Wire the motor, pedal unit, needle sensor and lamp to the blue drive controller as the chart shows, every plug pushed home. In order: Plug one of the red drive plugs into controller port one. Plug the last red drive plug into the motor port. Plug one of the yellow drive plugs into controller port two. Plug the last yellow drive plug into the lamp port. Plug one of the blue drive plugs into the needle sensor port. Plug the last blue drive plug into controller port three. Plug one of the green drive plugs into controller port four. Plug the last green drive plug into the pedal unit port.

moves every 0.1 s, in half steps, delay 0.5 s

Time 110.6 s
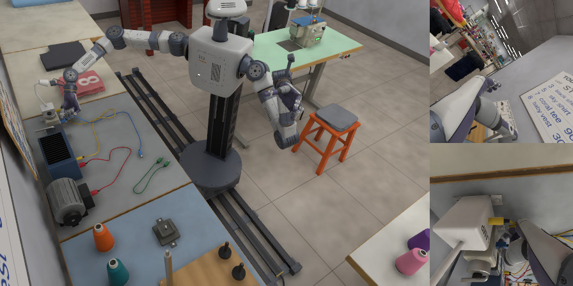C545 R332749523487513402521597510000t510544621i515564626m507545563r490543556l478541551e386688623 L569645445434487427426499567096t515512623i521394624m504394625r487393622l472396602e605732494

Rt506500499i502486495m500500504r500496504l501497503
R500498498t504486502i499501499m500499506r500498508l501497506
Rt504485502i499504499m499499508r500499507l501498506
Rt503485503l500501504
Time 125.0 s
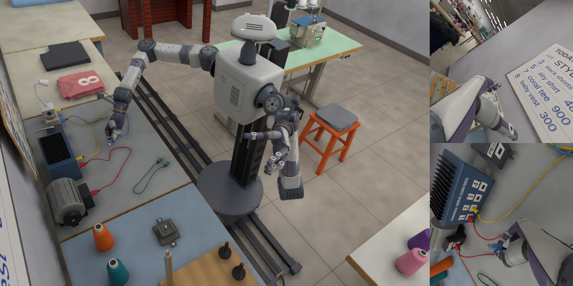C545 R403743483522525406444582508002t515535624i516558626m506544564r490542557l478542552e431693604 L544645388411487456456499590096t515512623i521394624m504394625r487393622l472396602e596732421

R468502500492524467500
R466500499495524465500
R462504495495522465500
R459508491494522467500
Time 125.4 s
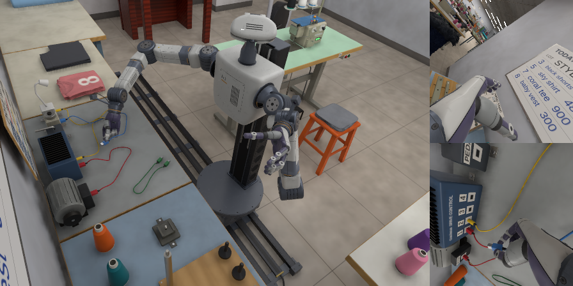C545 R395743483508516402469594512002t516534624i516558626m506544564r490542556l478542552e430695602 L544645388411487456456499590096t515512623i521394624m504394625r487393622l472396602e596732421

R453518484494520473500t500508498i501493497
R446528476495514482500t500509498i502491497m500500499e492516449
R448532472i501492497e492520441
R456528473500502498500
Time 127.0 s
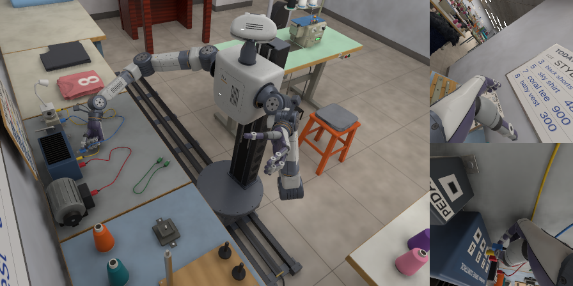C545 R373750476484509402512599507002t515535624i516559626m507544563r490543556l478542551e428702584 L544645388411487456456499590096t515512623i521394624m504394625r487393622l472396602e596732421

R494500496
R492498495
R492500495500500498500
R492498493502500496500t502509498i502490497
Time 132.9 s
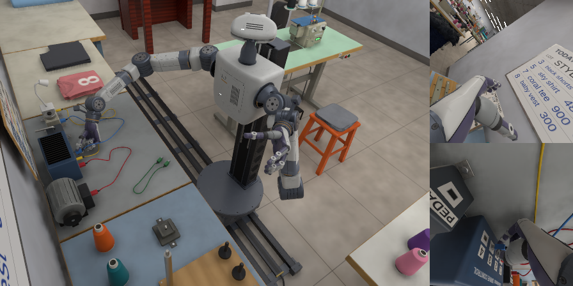C545 R368750473469516406523597509000t512537624i516558626m507545563r490543556l479542551e427699578 L544645389411487456456499590096t515512623i521394624m504394625r487393622l472396602e596732421

hold
hold
hold
hold
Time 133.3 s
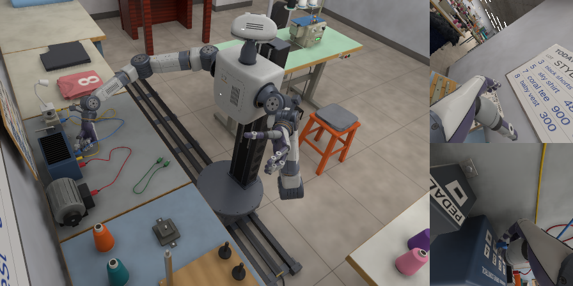C545 R366749472470520407528595512000t509543622i516562627m507545563r490543556l479542551e427699574 L544645389411487456456499590096t515512623i521394624m504394625r487393622l472396602e596732421

hold
R489494485
R489492483
R489492485
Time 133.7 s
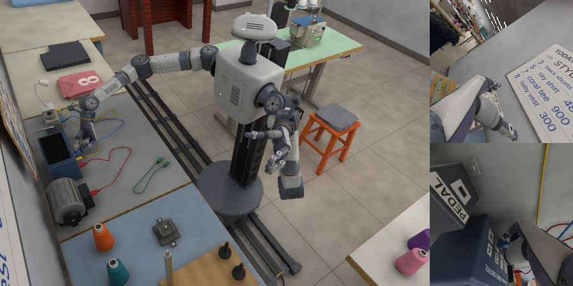C545 R365749472470520407528595512000t508546620i516565627m507545563r490543556l479542551e427699572 L544645389411487456456499590096t515512623i521394624m504394625r487393622l472396602e596732421

R489490487
R489492489t511528484i509453474m500500499
hold
R491494487
hold
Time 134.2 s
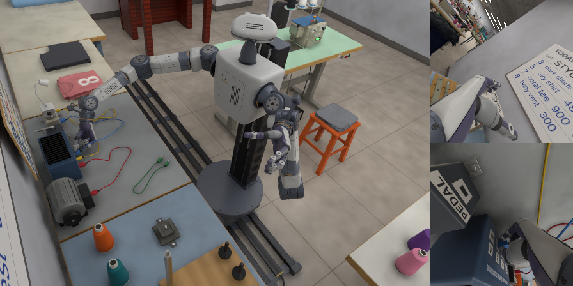C545 R365749471470521407528595512000t508546620i516565627m507545563r490543556l479542551e427699572 L544645389411487456456499590096t515512623i521394624m504394625r487393622l472396602e596732421

hold
R496498494500500500500
R502500498t511526485i509455477l499500500e498492504
R502500500t509517491i506463483m500500502r500499502l500499501
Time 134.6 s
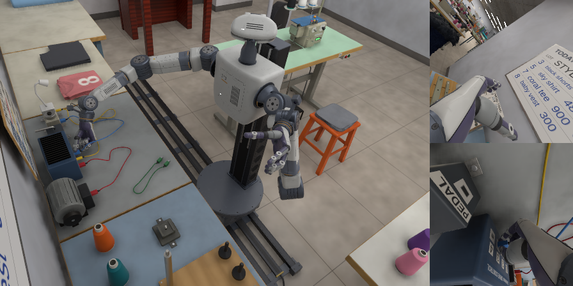C545 R364749472470521407528595512000t508547620i515566627m507545562r490543556l479542551e427699571 L544645389411487456456499590096t515512623i521394624m504394625r487393622l472396602e596732421

Rt507498500i502484494m500498506r500498506l501499503
Rt506484503i499500498m500497508r500498505l501498507
Rt506483503i499504499m500499508r500499507
Rt507482503i499504499r500499505l500499504
Rt508482504m499501504r500499503l500500502
Rt509482504r500500502l500500502
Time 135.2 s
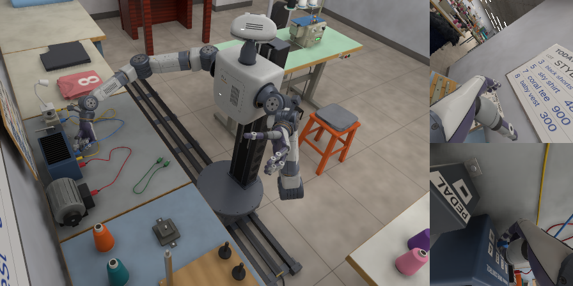C545 R365749472470521407528595513000t509545621i516564627m507545563r490543556l478541551e427698572 L544645388411487456455499590096t515512623i521394624m504394625r487393622l472396602e596732421

R494496498t510482504m500500502
R501492512t510482503i500499500
R508488529t511481503
R517484541502498504500t510484502l501500500
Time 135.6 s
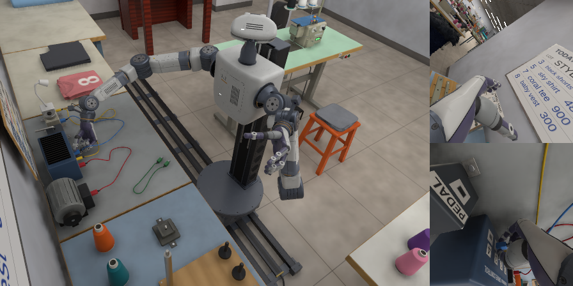C545 R365749472470521407528595513004t510536621i515566625m507543572r490540564l479539558e427698573 L544645388411487456456499590096t515512623i521394624m504394625r487393622l472396602e596732421

R525480546507492511500i500498500
R529476540511486517500t497505500
R528472530514480523500t494511499
R522474522516478525500t494512499
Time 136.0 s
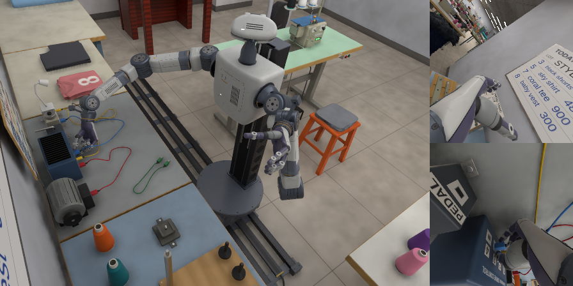C545 R367749474470521407528595512014t514526624i515567625m506543574r490540566l478539560e427697577 L544645388411487456456499590096t515512623i521394624m504394625r487393622l472396602e596732421

R519474515518478525500t496507499
R519474513518478525500e499470514
R519472513518476527500e501470516
R519472513516476527500t500501500e503476518
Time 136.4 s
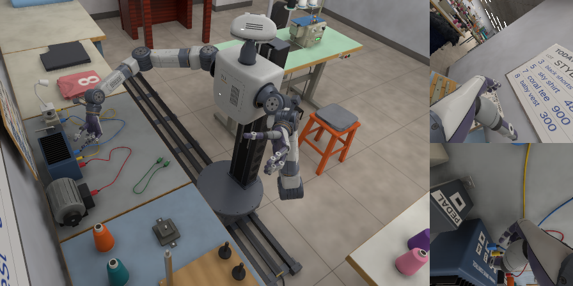C545 R371745481473522406520596517025t522515625i515566625m507543574r490540566l479539560e427694586 L544645388411487456456499590096t515512623i521394624m504394625r487393622l472396602e596732421

R521472514516476527500e501478514
R519472511516478527500
R521474512518478527500
R519474511518478527500
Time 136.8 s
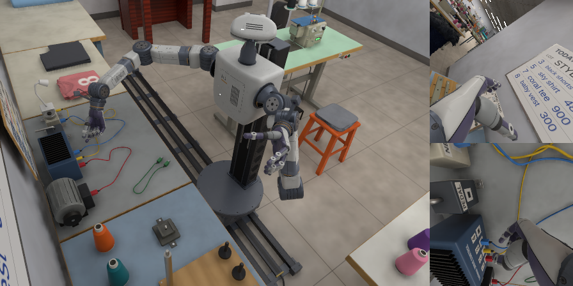C545 R375740485483530406500595530014t515526624i515566625m507543574r490540566l479539560e427689591 L544645388411487456456499590096t515512623i521394624m504394625r487393622l472396602e596732421

R519472511516478527500
R521472512516478527500
R521472512518478527500
R519474511516478525500
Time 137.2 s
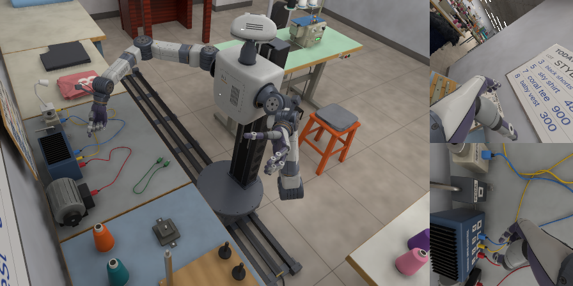C545 R380734488492539408473588540013t515527624i515566625m507543574r490540566l479539560e428683595 L544645388411487456456499590096t515512623i521394624m504394625r487393622l472396602e596732421

R519476509516478523500
R517478509514482521500
R514482507511486519500
R508490505505492510500
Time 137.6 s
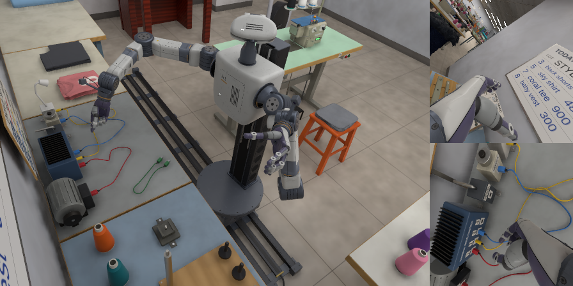C545 R385729491498549413451575544013t515527624i515566625m507543574r490540566l479539560e428680598 L544645388411487456456499590096t515512623i521394624m504394625r487393622l472396602e596732421

hold
hold
R500500500500500500500
hold
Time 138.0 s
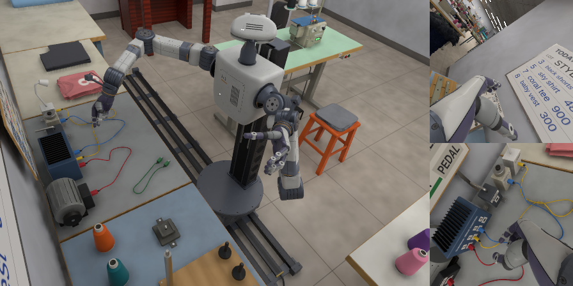C545 R388725493501557418435562543013t515527624i515566625m507543574r490540566l479539560e429678600 L544645388411487456456499590096t515512623i521394624m504394625r487393622l472396602e596732421

B499499503
B499495513
B499488527
B498482541
B496477553
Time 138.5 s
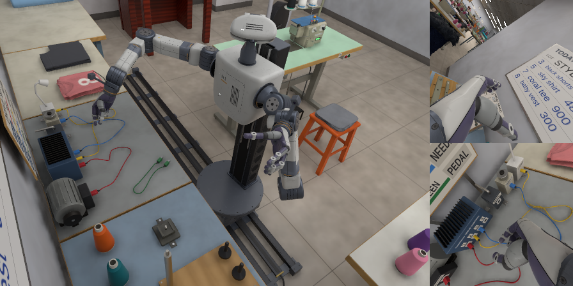C545 R389724493501559420430558542013t515527624i515566625m507543574r490540566l479539560e429678601 L544645388411487456456499590096t515512623i521394624m504394625r487393622l472396602e596732421

B494474563
B493471570
B491469573
B489469574
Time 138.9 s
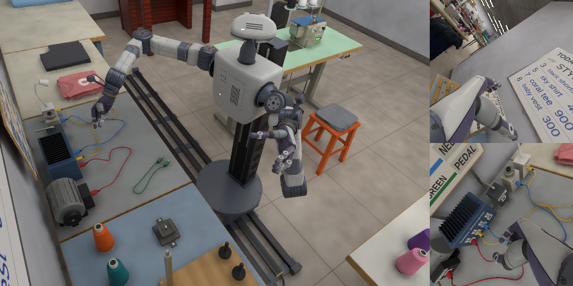C545 R390724487505559420428558539013t515527624i515566625m507543574r490540566l479539560e426678597 L551645390414487451451499587096t515512623i521394624m504394625r487393622l472396602e599732424

B488471573
B487474568
B487478560
B488482550
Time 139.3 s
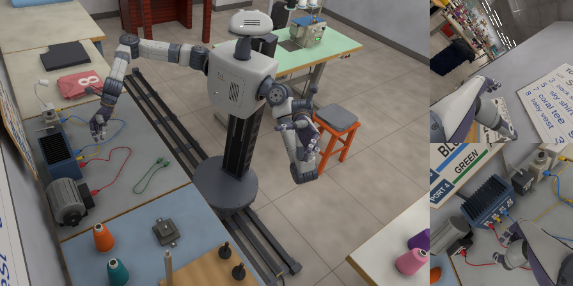C545 R400724463523560423422558522013t515527624i515566625m507543574r490540566l479539560e409678577 L578645404427487433433499574096t515512623i521394624m504394625r487393622l472396602e619732449

B491486539
B494491525
B497497510
hold
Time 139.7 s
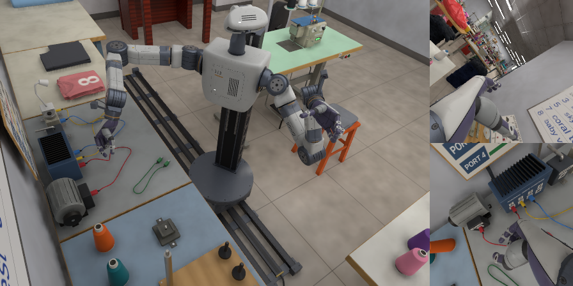C545 R414724447536559428419558507013t515527624i515566625m507543574r490540566l479539560e403678563 L599645422440487421420499561096t515512623i521394624m504394625r487393622l472396602e630732470

hold
hold
hold
hold
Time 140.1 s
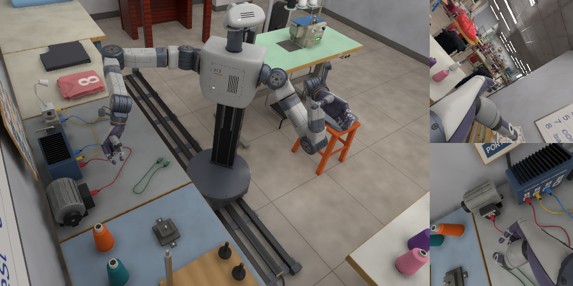C545 R423724439544559432419558499013t515527624i515566625m507543574r490540566l479539560e400678552 L610645433448487415415499552096t515512623i521394624m504394625r487393622l472396602e637732488

hold
hold
hold
hold
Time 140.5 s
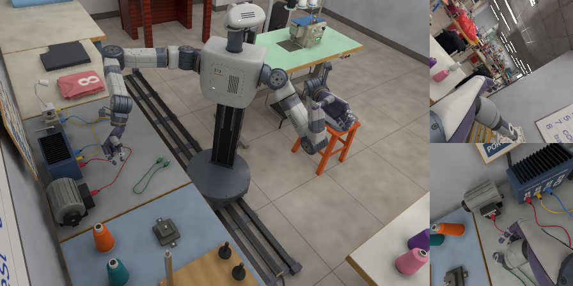C545 R423724439543559432419558499013t515527624i515566625m507543574r490540566l479539560e400678551 L610645433448487415415499552096t515512623i521394624m504394625r487393622l472396602e637732488

R504502504498490502500
R506504506494482502500
R507504511492478503500
R507504511492476503500
R509504511492472503500
R509506511492470503500
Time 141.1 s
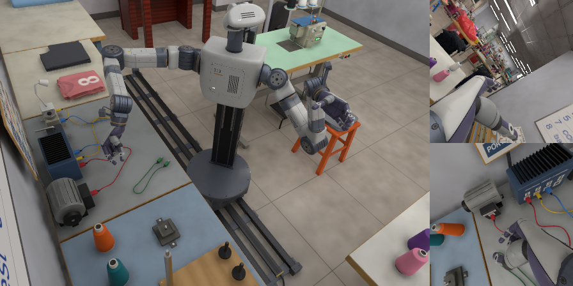C545 R423724439544559432419558498013t515527624i515566625m507543574r490540566l479539560e400678552 L610645433448487415415499552096t515512623i521394624m504394625r487393622l472396602e637732488

R509506513490468503500
R511506513490464505500
R513508513490462505500
R513506513488462505500
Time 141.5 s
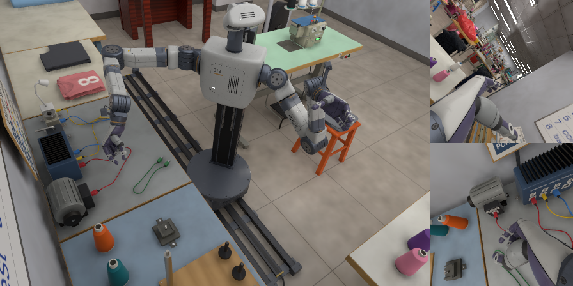C545 R425725441553557437419556482013t515527624i515566625m507543574r490540566l479539560e399680557 L610645433448487415415499552096t515512623i521394624m504394625r487393622l472396602e637732488

R511506513488462503500
R513506513488462503500
R513508513488462505500
R513506513488464505500
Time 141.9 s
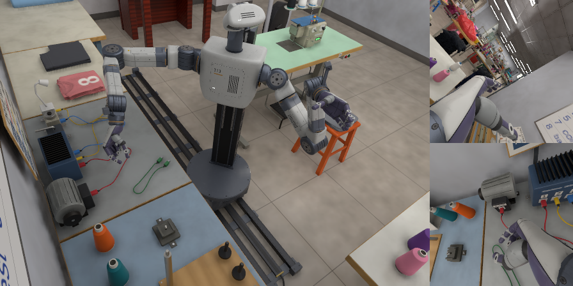C545 R428726444565555447424551460013t515527624i515566625m507543574r490540566l479539560e398682561 L610645433448487415415499552096t515512623i521394624m504394625r487393622l472396602e637732488

R513504513488464505500e500508500
R515506513488462505500e500506498
R515506513488460505500
R515506513490462505500
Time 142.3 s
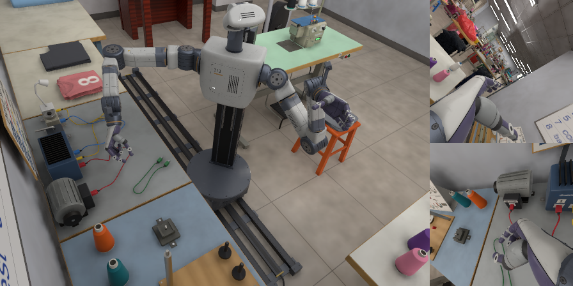C545 R431727447575553462436545437013t515527624i515566625m507543574r490540566l479539560e398684564 L610645433448487415415499552096t515512623i521394624m504394625r487393622l472396602e637732488

R515506513488462505500
R515506513488462505500
R515506513488462505500
R515506511490462505500
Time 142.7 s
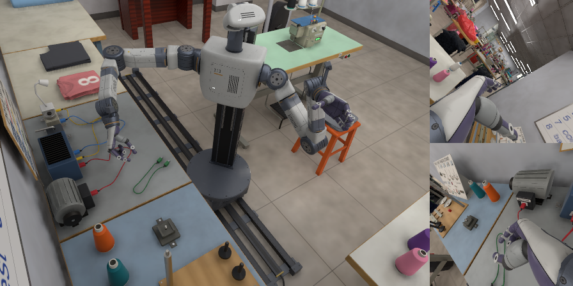C545 R434728451581553477453537420013t515527624i515566625m507543574r490540566l479539560e398686564 L610645433448487415415499552096t515512623i521394624m504394625r487393622l472396602e637732488

R515506511490462505500
R517506511488462505500
R517506513488462505500
R517506513488462505500
